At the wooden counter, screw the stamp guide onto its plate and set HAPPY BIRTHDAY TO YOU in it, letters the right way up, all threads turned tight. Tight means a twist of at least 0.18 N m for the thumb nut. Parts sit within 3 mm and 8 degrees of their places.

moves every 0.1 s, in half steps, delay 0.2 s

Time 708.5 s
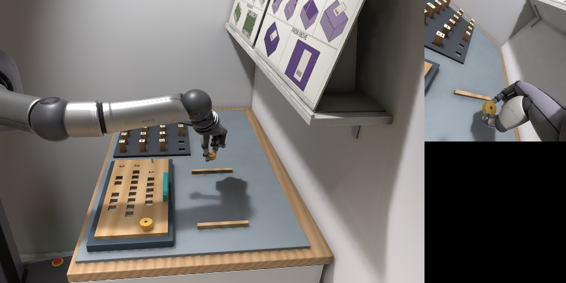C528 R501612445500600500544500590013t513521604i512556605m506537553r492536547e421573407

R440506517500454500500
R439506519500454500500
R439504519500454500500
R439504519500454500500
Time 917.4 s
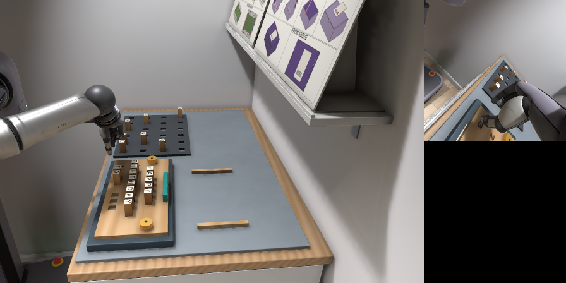C528 R433614457500600500500500600017t513518605i512560605m506537563r492534556e389574378

R505498593500548500500e556436539
R510498596500548500500
R517498599502550500500
R523498602502550500500
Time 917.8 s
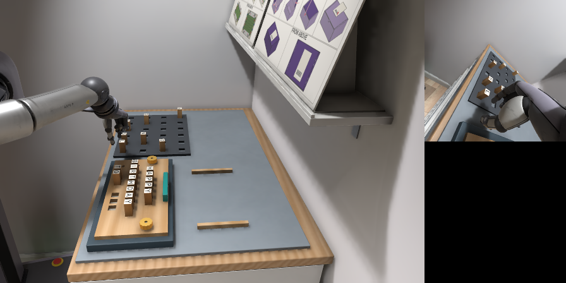C528 R434614472500600499529501596017t513518605i512560605m506537563r492534556e398563384

R529498605502550500500
R534500608502548500500
R542500612502548498500e564446633
R549500615500550498500e559462640
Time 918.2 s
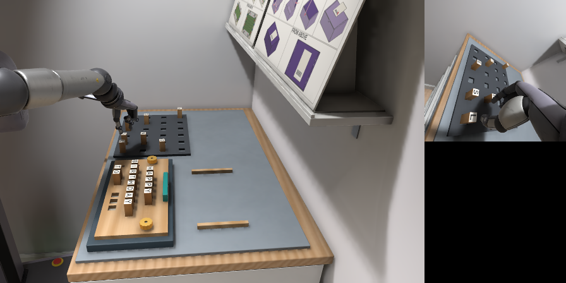C528 R438614489499600499555501584017t513518605i512560605m506537563r492534556e411548402

R554498619500550498500
R558498621502550498500
R564498624502550500500
R567498625502550500500
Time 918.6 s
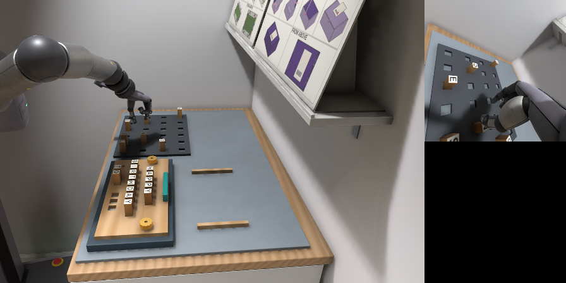C528 R448614511500600499578500562017t513518605i512560605m506537563r492534556e420543427

R571498626500550500500e511526655
R573498626500548498500e500542657
R574498622500548498500e488556655
R570498613500544498500e477568650
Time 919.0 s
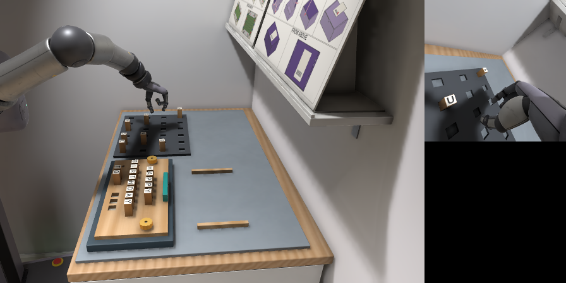C528 R459614530499600500591501540017t513518605i512560605m506537563r492534556e422546453

R556498590500536498500
R538498564500526500500
R522504535
R510514512
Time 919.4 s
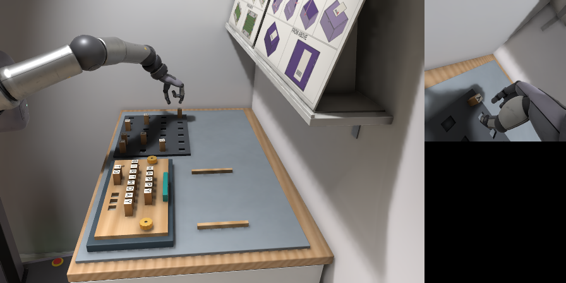C528 R470614549500600500598500517017t513518605i512560605m506537563r492534556e418557476

R504536501500502498500
R500550498
R498552500
R498540500
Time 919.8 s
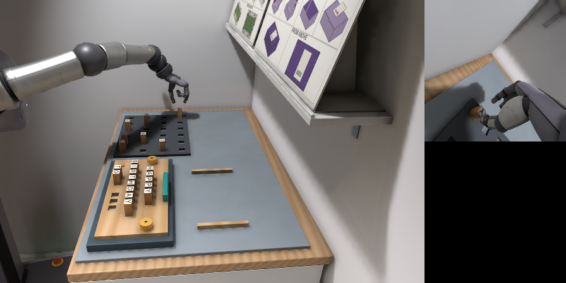C528 R472619551500600500599500513017t513518605i512560605m506537563r492534556e417561480

R498522500
R498510498
hold
hold
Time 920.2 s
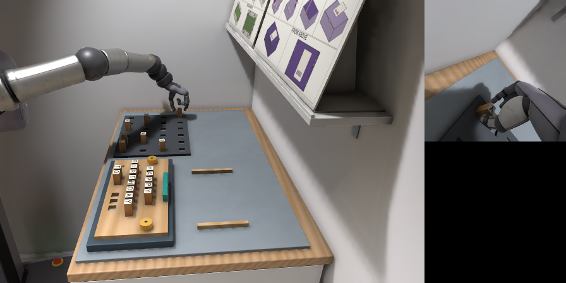C528 R472625551500600500599500513017t513518605i512560605m506537563r492534556e417564481

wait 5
R498498498
hold
hold
R498498500
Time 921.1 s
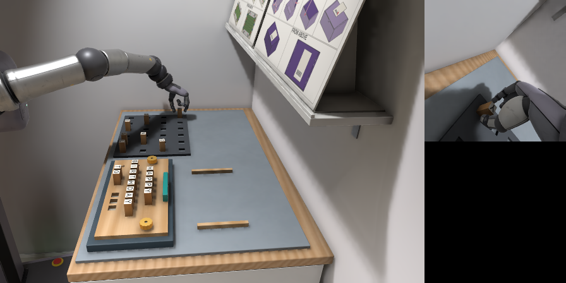C528 R472625551500600500599500513017t513518605i512560605m506537563r492534556e417563480

hold
Rt500505500i500496500
Rt500506500
R498498500500498500500i500496500
Rt499505500i500495500
Rt500505500
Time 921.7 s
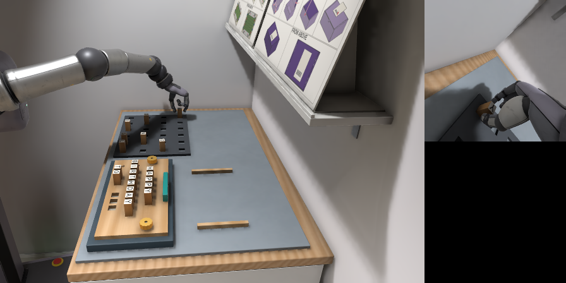C528 R472625551500600500599500513010t513524605i513556605m506537563r492534556e417563480

Rt500505500i501495500
Rt500501500i500499500
Rt501506498i501494498m500500499r500500499
R498496500t501511496i502489496m500500497r500500497
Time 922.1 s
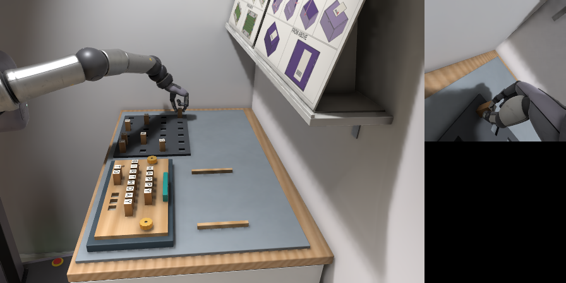C528 R472624551500600500599500514006t513526605i513553606m506537563r492534556e418563480

R498480500t501515495i502486495
R497460493500496500500t501514495m500500497
R494430478500484500500m500500497r500500498e515454454
R490410457500470500500r500500498e524434419
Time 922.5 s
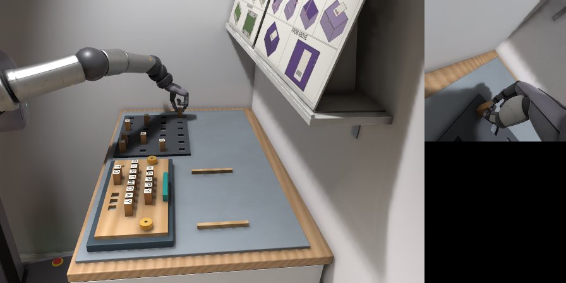C528 R472622551500600500599500514004t513528604i513552605m506537560r492534553e418562480

R485410428500454500500m500500497r500500498e532428378
R479426406500440500500
R474452391500430500500m500500497r500500498
R473476387500424500500
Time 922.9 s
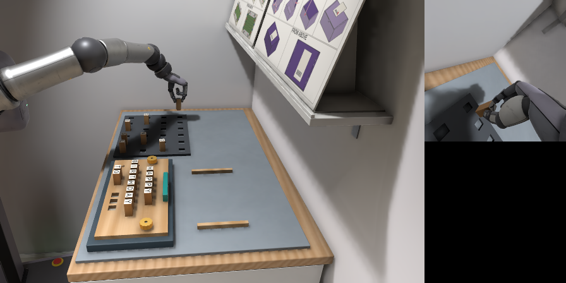C528 R470608541500600500593500537004t513528604i513552605m506537556r492534551e422550462

R473492387500422502500
R473498387500422502500m500501498r500501498e505534346
R475500387500422502500e497548357
R475502385500422500500e491558370
